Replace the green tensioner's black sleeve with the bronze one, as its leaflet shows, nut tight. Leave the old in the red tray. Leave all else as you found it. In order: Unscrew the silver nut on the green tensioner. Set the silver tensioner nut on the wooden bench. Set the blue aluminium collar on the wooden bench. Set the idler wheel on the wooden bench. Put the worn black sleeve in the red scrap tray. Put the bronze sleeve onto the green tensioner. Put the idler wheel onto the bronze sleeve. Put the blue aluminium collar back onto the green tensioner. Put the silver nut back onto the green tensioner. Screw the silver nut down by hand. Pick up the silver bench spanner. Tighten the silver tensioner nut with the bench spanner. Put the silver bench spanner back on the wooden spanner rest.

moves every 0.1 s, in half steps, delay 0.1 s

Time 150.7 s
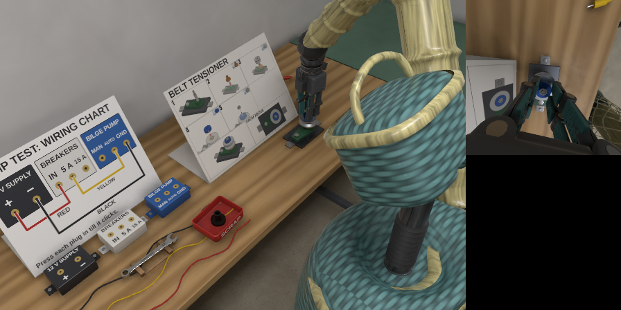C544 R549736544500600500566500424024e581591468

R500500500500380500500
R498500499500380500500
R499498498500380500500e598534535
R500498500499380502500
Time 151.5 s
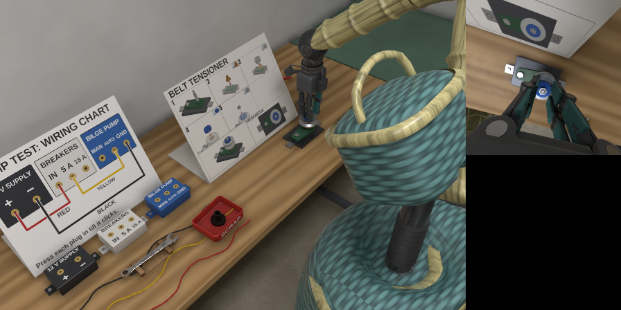C544 R549736544500600500560500580024e621605482

R500500500500382500500e569558529
R499500498499384502500
R499500498499384502500
R498498499500386500500e548554522
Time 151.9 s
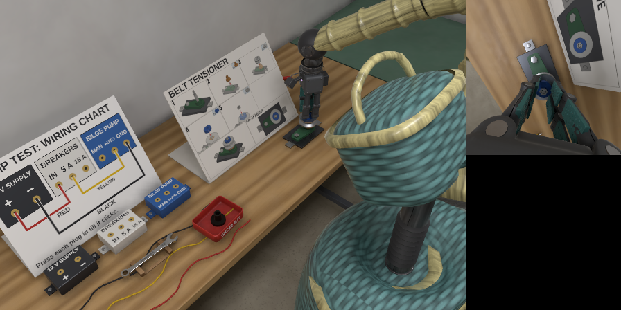C544 R549736544500600500477500597024e636617488

R498498499500390500500
R498500499500392500500
R500500500500392500500e533546516
R499500498500392500500
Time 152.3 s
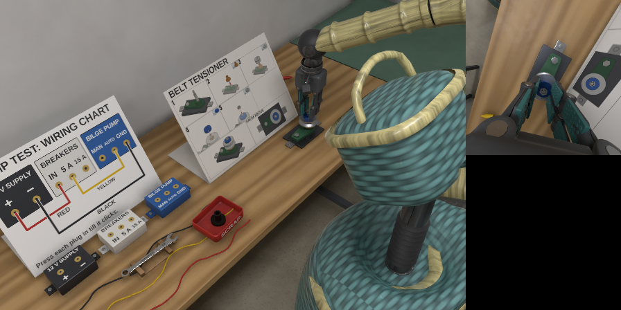C544 R549736545500600500413500549024e645628493

R499500498499392502500
R498500499499396502500e524538511
R498502499500412500500
R501504498500438500476
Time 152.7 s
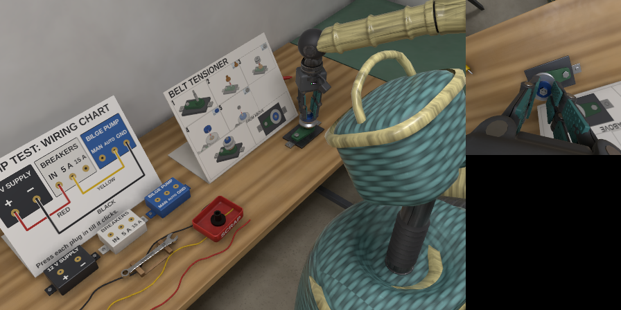C544 R549737545500600500403500474024e651637495

R499502498500466500500
hold
R500498500500498500500
hold
